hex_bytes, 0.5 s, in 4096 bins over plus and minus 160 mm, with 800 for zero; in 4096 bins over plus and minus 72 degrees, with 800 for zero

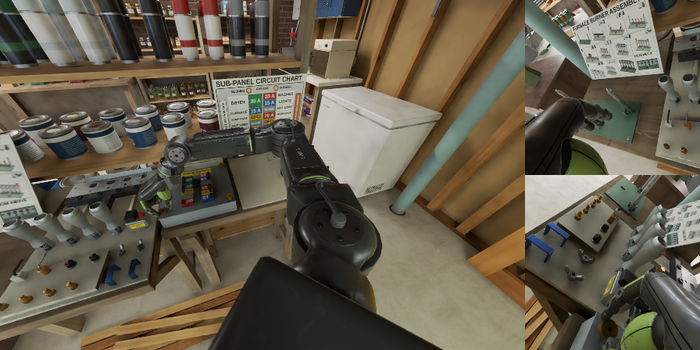R -319 447 357, 0 100 -1, -95 -1 -31, 6, tips 8 32 125, 24 61 126, 7 45 70, -10 42 62, -22 41 56. L -549 214 60, 0 100 0, 88 0 -48, 96, tips 15 12 123, 21 -106 124, 4 -106 125, -13 -107 122, -28 -104 102. Base. Head -61 40. Camera 1360, 0 64 77, 100 0 0

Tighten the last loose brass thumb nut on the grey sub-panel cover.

800800800800800800FFF80879B80D7CE86D81D8008008008008008008008008007FB800801800800800000800800800800800800800800800800800800800800800800800800800800
